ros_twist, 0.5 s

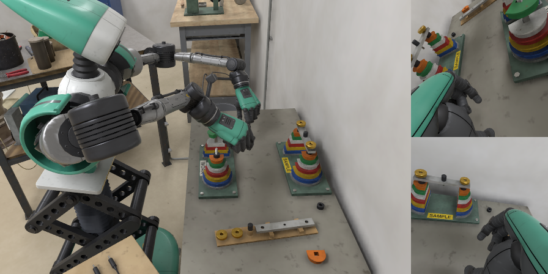R 487 -77 977, 15 31 -94, 93 -38 2, 27, tips 15 17 124, 15 76 125, 6 43 74, -10 40 66, -22 39 59. L 528 200 875, -1 -1 -100, -36 93 -1, 28, tips 15 -17 124, 15 -76 125, 7 -44 74, -10 -40 66, -21 -39 60. Base. Camera 423 -850 1531, -3 83 -56, 100 1 -5

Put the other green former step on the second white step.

right_twist: {linear: {x: 0.077, y: -0.132, z: -0.054}, angular: {x: -0.02, y: 0.01, z: -0.37}}
right_gripper: {position: 0.027}
right_thumb: {thumb_x: 0.000, thumb_y: 0.000, thumb_z: 0.000}
right_index: {index_x: 0.000, index_y: 0.000, index_z: 0.000}
right_middle: {middle_x: 0.000, middle_y: 0.000, middle_z: 0.000}
right_ring: {ring_x: 0.000, ring_y: 0.000, ring_z: 0.000}
right_little: {little_x: 0.000, little_y: 0.000, little_z: 0.000}
left_twist: {linear: {x: -0.049, y: -0.058, z: 0.049}, angular: {x: -0.04, y: 0.10, z: 0.15}}
left_gripper: {position: 0.031}
left_thumb: {thumb_x: 0.000, thumb_y: 0.002, thumb_z: 0.000}
left_index: {index_x: 0.000, index_y: -0.003, index_z: 0.000}
left_middle: {middle_x: 0.000, middle_y: 0.000, middle_z: 0.000}
left_ring: {ring_x: 0.000, ring_y: 0.000, ring_z: 0.000}
left_little: {little_x: 0.000, little_y: 0.000, little_z: 0.000}
cmd_vel: {linear: {x: 0.000, y: 0.000}, angular: {z: 0.000}}
